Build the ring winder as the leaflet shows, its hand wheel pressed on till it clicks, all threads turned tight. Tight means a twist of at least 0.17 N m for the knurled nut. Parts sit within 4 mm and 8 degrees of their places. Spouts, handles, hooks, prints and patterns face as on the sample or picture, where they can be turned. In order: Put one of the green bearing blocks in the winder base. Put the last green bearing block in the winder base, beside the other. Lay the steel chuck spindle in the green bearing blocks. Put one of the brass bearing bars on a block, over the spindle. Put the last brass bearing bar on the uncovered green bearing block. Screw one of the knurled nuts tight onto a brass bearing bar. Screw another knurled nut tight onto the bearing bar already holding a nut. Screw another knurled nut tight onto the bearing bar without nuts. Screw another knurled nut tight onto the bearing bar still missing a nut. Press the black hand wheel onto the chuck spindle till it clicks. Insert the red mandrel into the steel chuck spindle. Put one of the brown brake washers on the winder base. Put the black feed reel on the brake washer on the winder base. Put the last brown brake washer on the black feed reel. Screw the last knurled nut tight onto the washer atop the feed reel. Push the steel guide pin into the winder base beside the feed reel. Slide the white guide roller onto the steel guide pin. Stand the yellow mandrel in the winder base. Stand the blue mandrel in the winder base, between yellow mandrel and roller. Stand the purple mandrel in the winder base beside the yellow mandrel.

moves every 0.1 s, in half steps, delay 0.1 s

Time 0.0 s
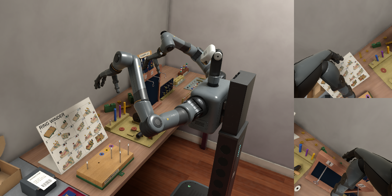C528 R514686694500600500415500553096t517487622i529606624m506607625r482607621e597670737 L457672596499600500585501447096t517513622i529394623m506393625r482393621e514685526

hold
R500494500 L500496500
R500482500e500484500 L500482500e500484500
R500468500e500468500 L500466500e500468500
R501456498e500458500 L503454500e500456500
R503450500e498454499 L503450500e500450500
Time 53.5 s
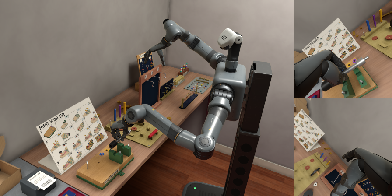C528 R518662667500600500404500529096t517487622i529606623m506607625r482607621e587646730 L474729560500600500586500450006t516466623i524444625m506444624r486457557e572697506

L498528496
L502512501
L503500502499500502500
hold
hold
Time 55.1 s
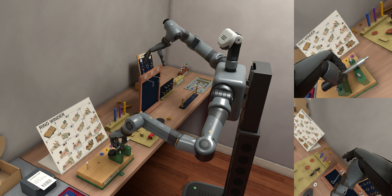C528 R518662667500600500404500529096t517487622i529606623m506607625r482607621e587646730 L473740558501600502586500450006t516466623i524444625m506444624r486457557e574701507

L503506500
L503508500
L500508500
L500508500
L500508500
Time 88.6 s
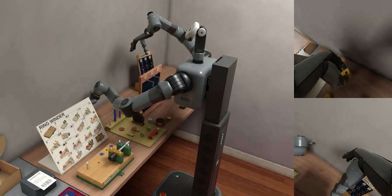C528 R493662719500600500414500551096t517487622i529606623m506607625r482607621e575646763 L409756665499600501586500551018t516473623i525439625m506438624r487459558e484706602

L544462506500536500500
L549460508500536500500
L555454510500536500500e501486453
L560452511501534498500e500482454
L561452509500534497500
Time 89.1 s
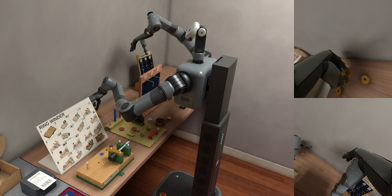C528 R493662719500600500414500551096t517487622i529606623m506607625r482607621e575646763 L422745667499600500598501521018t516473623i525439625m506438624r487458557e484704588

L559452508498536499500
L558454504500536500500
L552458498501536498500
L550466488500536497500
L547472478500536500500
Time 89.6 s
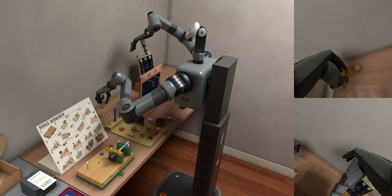C528 R493662719500600500414500551096t517487622i529606623m506607625r482607621e575646763 L438733668499600501599501486018t516473623i525439625m506438624r487458557e486700576

L541478466500536500500
L537484455500534500500e529458429
L533492447501534498500e539446419
L529496439501536498500
L527500432498534499500
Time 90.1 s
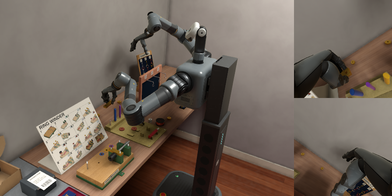C528 R493662719500600500414500551096t517487622i529606623m506607625r482607621e575646763 L449728658500600501589501454018t516473623i525439625m506438624r487458557e494690557

L525502428498534499500
L521502440500528500500e553380450
L518502453500522500500t506466486r500499499e543402470
L517502462500522500500e542460475
Re498500499 L519504456498524499500e553516468
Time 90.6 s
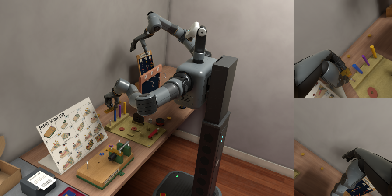C528 R493662718500600500414500551096t517487622i529606623m506607625r482607621e575646763 L456728641500600501572501430018t516473623i525439625m506438624r487458557e508664541

L520502437500528500500e570548458
L523502424500534500500e581552461
L525500421499536502500e580554471
L527502425497536500500e576550477
L525502428498536499500
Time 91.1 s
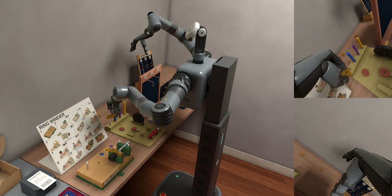C528 R493662718500600500414500551096t517487622i529606623m506607625r482607621e575646763 L462729624500600501549501413018t517473623i525439625m506438624r486457556e528675531

L525504428498536499500
L526504427498536499500
L526504427498536499500
L526504427498536499500
L528504428498536499500
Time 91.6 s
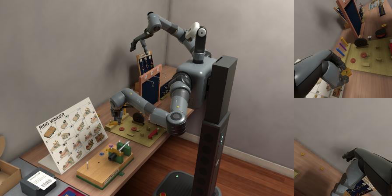C528 R493662719500600500414500551096t517487622i529606623m506607625r482607621e575646763 L469730604500600501517501401018t517473623i525439625m506439624r486457556e544683529

L528504428500536497500e523506500
L526504427500538497500
L526504427498538499500e516520505
L526504427498536499500e514530508
L526504427498536499500
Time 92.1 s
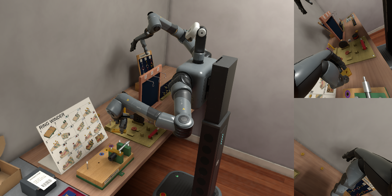C528 R493662719500600500414500551096t517487622i529606623m506607625r482607621e575646763 L476732584500600501482501402018t517473623i525439625m506439624r486457556e551687529

L524504433498534499500
L522504439498532499500
L518504451498526499500
L513502467498516499500
L506500482498508499500
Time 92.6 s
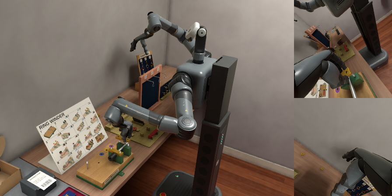C528 R493662719500600500414500551096t517487622i529606623m506607625r482607621e575646763 L483733566500600501453501412018t517473623i525439625m506439624r486457556e554688530

L502500494498504499500
hold
hold
hold
L502500501499502502500
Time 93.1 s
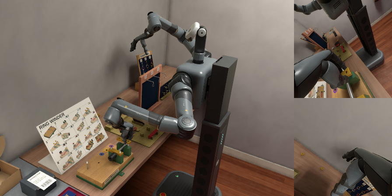C528 R493662719500600500414500551096t517487622i529606623m506607625r482607621e575646763 L483733564500600501450501413018t517473623i525439625m506439624r486457556e554688530

L502502504499504504500
L502504507501502506500
L501508506
L502510501
L501510498
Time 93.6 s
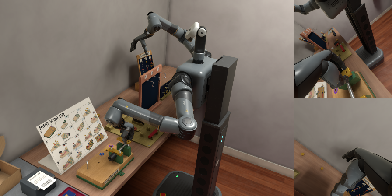C528 R493662719500600500414500551096t517487622i529606623m506607625r482607621e575646763 L483734565498600500449499414018t517473623i525439625m506439624r486457556e555689530

L500510500
L500510500
L500508500
L500508500
L502510501
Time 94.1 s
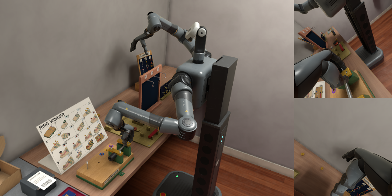C528 R493662719500600500414500551096t517487622i529606623m506607625r482607621e575646763 L483738565498600500449499414018t517473623i525439625m506439624r486457556e555690530

L502510501
L500510500e498494499
L500510500
L500508500
hold
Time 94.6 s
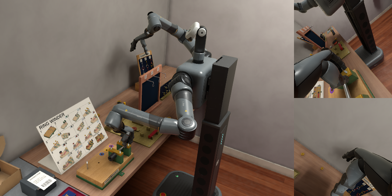C528 R493662719500600500414500551096t517487622i529606623m506607625r482607621e575646763 L483741565498600500449499414018t517473623i525439625m506439624r486457556e555689530

L500498500
hold
hold
hold
hold
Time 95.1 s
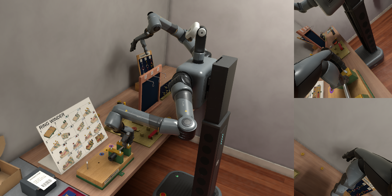C528 R493662719500600500414500551096t517487622i529606623m506607625r482607621e575646763 L483741565498600501449499414018t517473623i525439625m506439623r486457556e555690530

hold
L500500500t503479493i499512496m500509496
Lt500496499i500502499m500502499
Lt500501500i500499500m500499500
Lt500501500i500498500m500498500
Lt500501500i500498500m500498500
Lt500502500i500498500m500497500
Lt500506500i501491500m500492501r500501503
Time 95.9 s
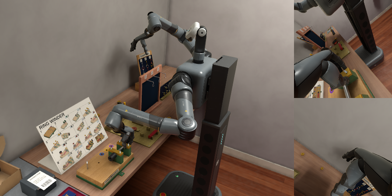C528 R493662719500600500414500551096t517487622i529606623m506607625r482607621e575646763 L483741565497600500449499414023t517476623i525437625m506437623r486457556e555690530

Lt500505500i501492500m500490501r500502506
Lt500502500m500490501r500503507
Lt500499500m500492501r500501506
L500498500r500500504
L499492502r500500503
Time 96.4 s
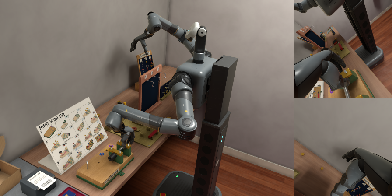C528 R493662719500600500414500551096t517487622i529606623m506607625r482607621e575646763 L483741565497600501449499414036t517480623i526428625m506426624r487460563e555690530

L499484502m500500501
L500472500m500504500
L501468498
L502474501
L500486500m500502500
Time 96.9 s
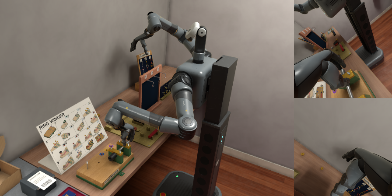C528 R493662719500600500414500551096t517487622i529606623m506607625r482607621e575646763 L483735565497600500449499414035t517479623i526428625m506426625r487460566e555689530

L500494500
L500498500
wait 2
Li500499500
Lt500506501i501492501m500507496
Lt500517502i502481502m500519482
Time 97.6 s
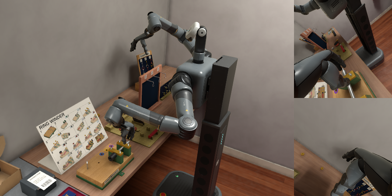C528 R493662719500600500414500551096t517487622i529606623m506607625r482607621e575646763 L483733565497600500449499414034t517479623i526428625m506428625r487460566e555688530

Lt500528500i503474500m500527463
Lt500528497i502475497m500518462
Lm500507471
hold
Lm500501493
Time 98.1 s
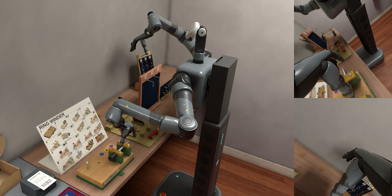C528 R493662719500600500414500551096t517487622i529606623m506607625r482607621e575646763 L483733565497600500449499414068t517510623i529396624m506455582r487460566e555688530

hold
hold
hold
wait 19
L500492500500496500500
L499482502500492500500t500491502i499508502
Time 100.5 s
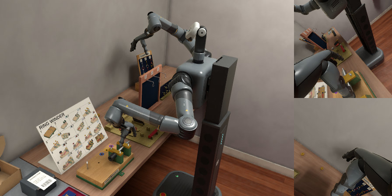C528 R493662719500600500414500551096t517487622i529606623m506607625r482607621e575646763 L483733565497600500449499414071t517513622i529395623m506456575r487460566e555688530

L491472515500484500500t500485502i499513502
L481468531502476501500t500483501i499516501
L478478539502470501500t500487500i499511500
L477490540502466501500t500489500i499510500e500500500
L475496546502464501500t500491500i499511500
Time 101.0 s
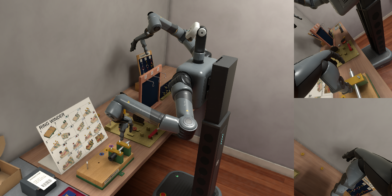C528 R493662719500600500414500551096t517487622i529606623m506607625r482607621e575646763 L480727571497600501466499406045t517495624i527411625m506456575r487460566e554689530

L471498551502464501500t500491500i499511500
L466500557503464502500t500495500i500504500
L464502560503464502500t500498500i500504500
L462500562503464502500t500499500
L464500563503464502500t500503500i500501500e481492498
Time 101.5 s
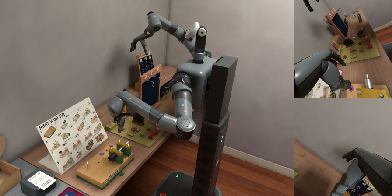C528 R493662719500600500414500551096t517487622i529606623m506607625r482607621e575646763 L471727585496600501499501400029t517485624i526422625m506456575r487460566e552690530

L464500563503462502500t500494500i499508499m500500499r500500499
L464500563500462503500t500498500i500500499m500499500r500500501
L464500563502464504500i500499500m500500501
L464500563503464502500m500500501r500500501
L462500562503464502500
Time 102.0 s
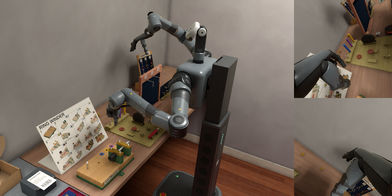C528 R493662719500600500414500551096t517487622i529606623m506607625r482607621e575646763 L461726603495600501534503406025t517482624i526426625m506456575r487460567e544687530

L462502562502464504500
L464500563502464504500
L464500563502462501500
L464502563502462501500
L463502565502464504500
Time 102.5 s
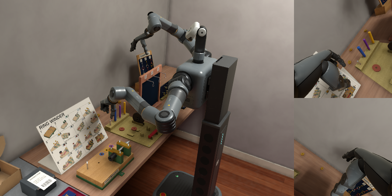C528 R493662719500600500414500551096t517487622i529606623m506607625r482607621e575646763 L451726620494600501564505423026t517483624i526424625m506456575r487460567e528682532

L461500563502464504500
L462500562502464501500
L462500559502462501500
L460500558502462504500
L460504555502464504500
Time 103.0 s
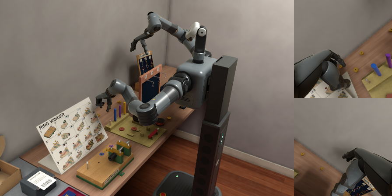C528 R493662719500600500414500551096t517487622i529606623m506607625r482607621e575646763 L441727637493600500587506450026t517483624i526424625m506456575r487460567e506680543

L461508551503464502500
L461512541502464501500
L460516529502464501500
L457522520500464503500
L456528511500464503500
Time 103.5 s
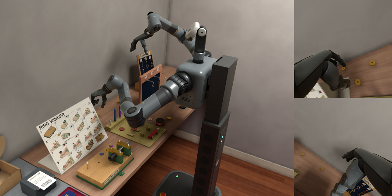C528 R493662719500600500414500551096t517487622i529606623m506607625r482607621e575646763 L430729649491600499598508483026t517483624i526424625m506456575r487460567e493696561

L454532500503464502500
L452536491503464502500
L451542482502464501500
L450544479502464501500
L450544477500464503500
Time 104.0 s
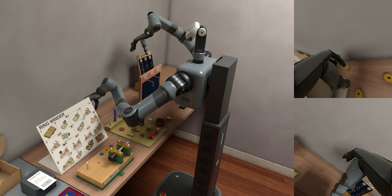C528 R493662719500600500414500551096t517487622i529606623m506607625r482607621e575646763 L417739649491600497598509519026t517483624i526424625m506456575r487460567e489703575

L450544477500464503500e489508537
L450546477502464501500
L449544478502464501500
L453540479500468503500
L459536481500472503500
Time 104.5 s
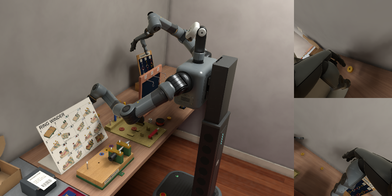C528 R493662719500600500414500551096t517487622i529606623m506607625r482607621e575646763 L401752642492600495584510554026t517483624i526424625m506456575r487460567e486707589

L470526487502478501500
L482516491502486501500
hold
hold
hold
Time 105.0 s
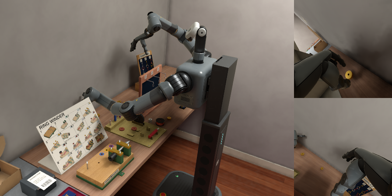C528 R493662719500600500414500551096t517487622i529606623m506607625r482607621e575646763 L395758639492600495575510565026t517483624i526424625m506456575r487460567e485707595

L500500500
hold
L498506499
L497514498500498500500
L498520499
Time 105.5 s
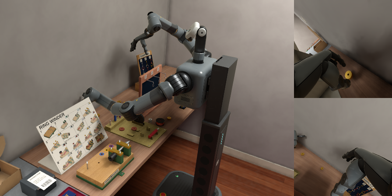C528 R493662719500600500414500551096t517487622i529606623m506607625r482607621e575646763 L395759639491599495575510565026t517483624i526424625m506456575r487460567e485707595

L500522500
L500520500
L500516500
L500508500
hold
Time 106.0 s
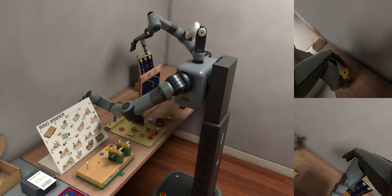C528 R493662719500600500414500551096t517487622i529606623m506607625r482607621e575646763 L394763639491599495575510566027t517483624i526424625m506456575r487460567e486709597

Lt500497500i500503500
Lt500495500i500505500
Lt500495500i500506500
L500502497t500495500i500506500
Lt500496500i500506500
Lt500496500i500506500
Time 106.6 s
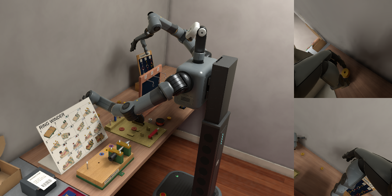C528 R493662719500600500414500551096t517487622i529606623m506607625r482607621e575646763 L395764639491600495575510566019t517479624i526431625m506456575r487460567e486709597

Lt500496500i500506500
Lt500495500i500506500
Lt500497499i500504499m500500499
Lt500491498i499509497m500500497r500500498
Lt501485496i499514494r500500497
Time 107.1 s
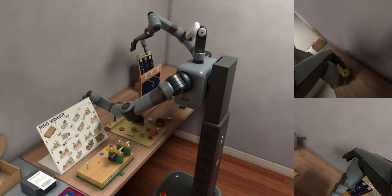C528 R493662719500600500414500551096t517487622i529606623m506607625r482607621e575646763 L395763639491599495575510566014t517476624i525436626m506456575r487460567e486709597

Lt502483496i499515494m500500497r500500497
Lt503483496i499515495m500500497r500500497
Lm500500497r500500497
Lm500500497r500500497
Lm500500497r500500497
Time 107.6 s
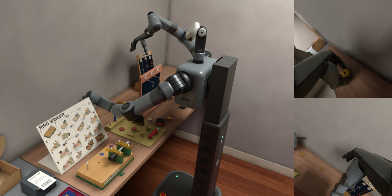C528 R493662719500600500414500551096t517487622i529606623m506607625r482607621e575646763 L395764639491600495575510566012t516475623i525438625m506456570r487460563e486709597

hold
L500500500m500500497r500499497
L500490500
L502474501m500500497r500499498
L512456507500506503500
L526444512500514503500m500499498r500499499
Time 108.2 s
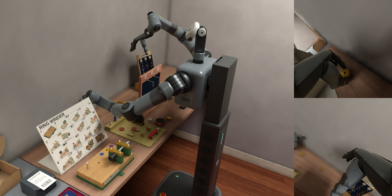C528 R493662719500600500414500551096t517487622i529606623m506607625r482607621e575646763 L395761639491599495575510566012t516475623i525437625m506456565r487459558e485708596

L537446514500524500500e503490450
L544452519500532497500e506488444
L553454520498534499500e510490445
L559448525500536500500
L564444529501536498500
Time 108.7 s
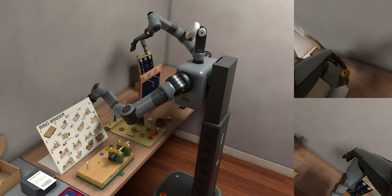C528 R493662719500600500414500551096t517487622i529606623m506607625r482607621e575646763 L405747643490599497588511546012t516475623i525437625m506455564r487458557e487706583

L566444528501536498500
L567446524500536500500
L566450516498534499500
L563460500500534497500e516474447
L557468486501536498500
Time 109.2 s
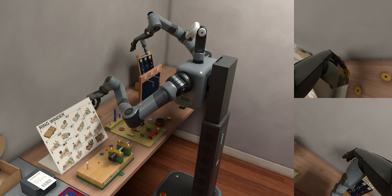C528 R493662719500600500414500551096t517487622i529606623m506607625r482607621e575646763 L424733650489599500598511514012t516475623i525437625m506455564r487458557e490702571

L553478468501536498500
L552486452501534498500
L549494439501534498500
L546500434500532500500
L544502433498532499500e586460428
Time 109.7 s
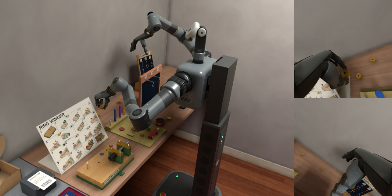C528 R493662719500600500414500551096t517487622i529606623m506607625r482607621e575646763 L438728640490599504598510481012t516475623i525437625m506455564r487458557e503691549

L543504432498532499500e600502443
L542506426498532499500e609512450
L542506419500532500500
L545504416500534500500
L546504417498534499500e611498477
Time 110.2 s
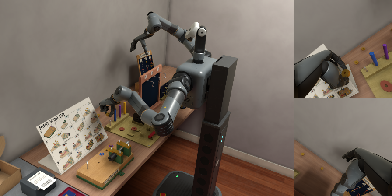C528 R493662719500600500414500551096t517487622i529606623m506607625r482607621e575646763 L451729621492599507587510451012t516475623i525437625m506455564r487458557e531687533

L548504418498534499500t505483496i499516494r500499499e603498488
L547506420498534499500e596516500
L545506419498536499500e585546518
L546506417498536499500e571562529
L548508421498536499500e554540524
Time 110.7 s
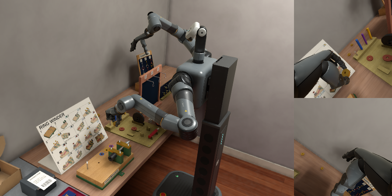C528 R493662719500600500414500551096t517487622i529606623m506607625r482607621e575646763 L463730598494599509566511426013t518475624i525438625m506455564r486457556e559691531

L548508421498536496500e539530522
L548506421498536496500t502483496e526530522
L548506421500538497500e518522516
L543506427500536497500e506526515
L539506437500530497500e499520512
